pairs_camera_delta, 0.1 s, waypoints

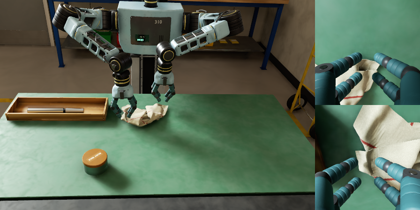R -138 31 1152, 1 87 50, 100 -2 3, 25, tips 18 -22 131, 19 19 131, -19 19 131, -19 -19 131. L 24 -37 1235, -4 79 61, 100 1 6, 17, tips 18 17 131, 19 -16 130, -19 -16 130, -19 16 130. Base. Camera 706, 4 -83 -56

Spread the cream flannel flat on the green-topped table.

R: position x=+0 y=-24 z=+4 rotation rx=+0.9 ry=+3.4 rz=+2.7 grip=-3 thumb thumb_x=+0 thumb_y=+3 thumb_z=+0 index index_x=+0 index_y=+0 index_z=+0 middle middle_x=+0 middle_y=+0 middle_z=+0 ring ring_x=+0 ring_y=+0 ring_z=+0 | L: position x=-1 y=+10 z=+11 rotation rx=-0.9 ry=+1.5 rz=-1.4 grip=+2 thumb thumb_x=+0 thumb_y=+1 thumb_z=+0 index index_x=+0 index_y=-2 index_z=+1 middle middle_x=+0 middle_y=-2 middle_z=+0 ring ring_x=+0 ring_y=+2 ring_z=+1 | base forward=+0 left=+0 turn_left=+0.0
